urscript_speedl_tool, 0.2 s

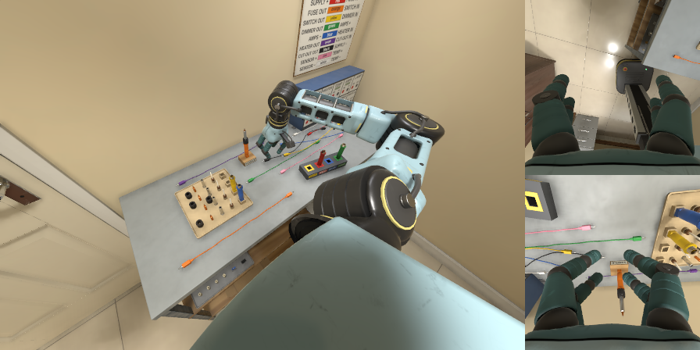R 33 440 498, -10 98 17, -85 0 -53, 30, tips 19 -23 131, 19 23 131, -19 23 131, -19 -23 131. L -433 291 -79, 0 100 0, 62 0 78, 112, tips 19 66 131, 19 -66 131, -19 -66 131, -19 66 131. Base. Head -52 50. Camera 619, 0 76 65, 100 0 0

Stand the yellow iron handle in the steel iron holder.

speedl(in_tool([-0.043, 0.226, 0.038, -0.02, 0.00, -0.12]), a=5) # right
rq_move(187) # right
set_thumb([0.000, 0.000, 0.000]) # right
set_index([0.000, 0.000, 0.000]) # right
set_middle([0.000, 0.000, 0.000]) # right
set_ring([0.000, 0.000, 0.000]) # right
speedl(in_tool([0.000, 0.000, 0.000, 0.00, 0.00, 0.00]), a=5) # left
rq_move(0) # left
set_thumb([0.000, 0.000, 0.000]) # left
set_index([0.000, 0.000, 0.000]) # left
set_middle([0.000, 0.000, 0.000]) # left
set_ring([0.000, 0.000, 0.000]) # left
set_base([0.000, 0.000, 0.00])
set_head([0.00, 0.00])
